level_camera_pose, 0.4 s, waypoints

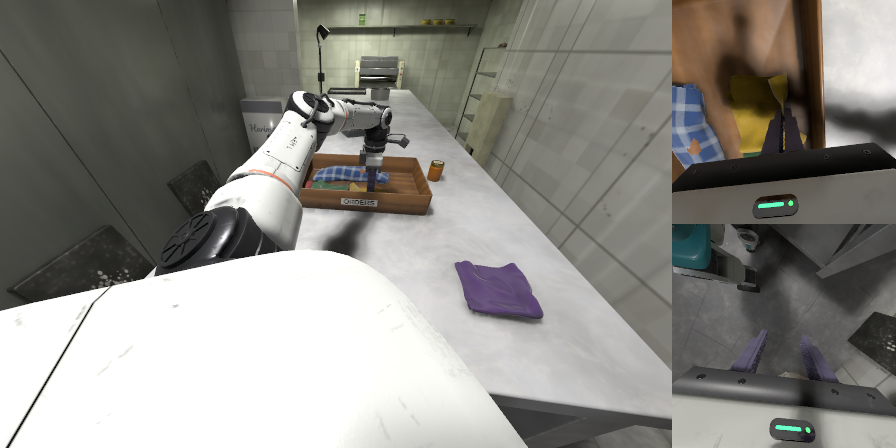R 323 313 -271, 0 100 0, 95 0 31, 61. L 119 409 685, 0 100 1, -12 1 -99, 4. Base. Head 72 38. Camera 443, 0 62 79, 100 0 0
R581578182500600500595500531061 L530602421500600501488501401004 B500500500 E500500

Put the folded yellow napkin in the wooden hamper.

L530604422500600500488500401005
